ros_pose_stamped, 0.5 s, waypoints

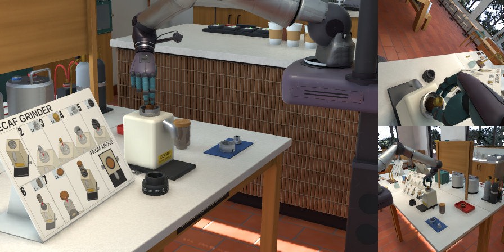R 568 74 220, 0 -1 -100, -41 91 -1, 29, tips 15 25 124, 23 69 126, 6 69 126, -10 40 66, -22 39 60. Base. Camera -216 1616 675, 37 -88 -30, -92 -39 1
pose: {position: {x: 0.5681, y: 0.0737, z: 0.2202}, orientation: {x: 0.212, y: -0.977, z: 0.006, w: 0.003}}
gripper: {position: 0.0292}
thumb: {thumb_x: 0.0146, thumb_y: 0.0248, thumb_z: 0.1243}
index: {index_x: 0.0233, index_y: 0.0686, index_z: 0.1255}
middle: {middle_x: 0.0062, middle_y: 0.0694, middle_z: 0.1255}
ring: {ring_x: -0.0102, ring_y: 0.0402, ring_z: 0.0657}
little: {little_x: -0.0215, little_y: 0.0387, little_z: 0.0596}
base: {forward: 0.0000, left: 0.0000, turn_left: 0.000}

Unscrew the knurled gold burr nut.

pose: {position: {x: 0.5681, y: 0.0735, z: 0.2209}, orientation: {x: -0.372, y: -0.928, z: 0.006, w: -0.001}}
gripper: {position: 0.0296}
thumb: {thumb_x: 0.0145, thumb_y: 0.0249, thumb_z: 0.1243}
index: {index_x: 0.0233, index_y: 0.0694, index_z: 0.1256}
middle: {middle_x: 0.0062, middle_y: 0.0698, middle_z: 0.1256}
ring: {ring_x: -0.0103, ring_y: 0.0402, ring_z: 0.0648}
little: {little_x: -0.0213, little_y: 0.0387, little_z: 0.0597}
base: {forward: -0.0001, left: 0.0000, turn_left: 0.000}
